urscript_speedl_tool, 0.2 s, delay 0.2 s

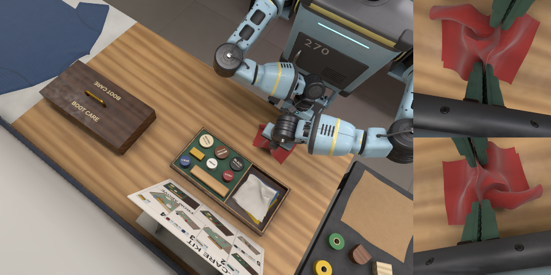R 360 902 456, -24 90 -37, -83 0 55, 2. L 314 902 400, 13 97 20, 83 0 -55, 3. Base. Camera 969, 5 91 42, 100 -6 0

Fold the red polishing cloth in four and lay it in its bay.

speedl(in_tool([0.012, 0.001, -0.019, 0.00, 0.01, -0.02]), a=5) # right
rq_move(255) # right
speedl(in_tool([0.005, 0.001, -0.021, 0.01, 0.00, -0.02]), a=5) # left
rq_move(242) # left
set_base([0.000, 0.000, 0.00])
